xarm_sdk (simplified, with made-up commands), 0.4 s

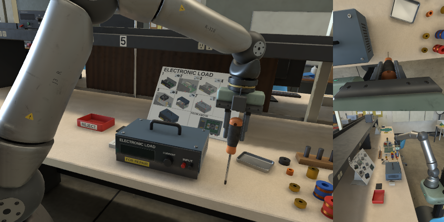R 380 -381 161, -1 0 -100, -3 -100 0, 32. Base. Camera -194 -362 388, 91 28 -30, 31 -95 6
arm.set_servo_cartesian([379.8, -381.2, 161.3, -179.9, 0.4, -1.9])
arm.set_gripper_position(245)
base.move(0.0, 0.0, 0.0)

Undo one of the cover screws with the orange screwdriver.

arm.set_servo_cartesian([380.0, -380.2, 241.2, -180.0, 0.4, -3.8])
arm.set_gripper_position(168)
base.move(-0.1, 0.0, 0.0)
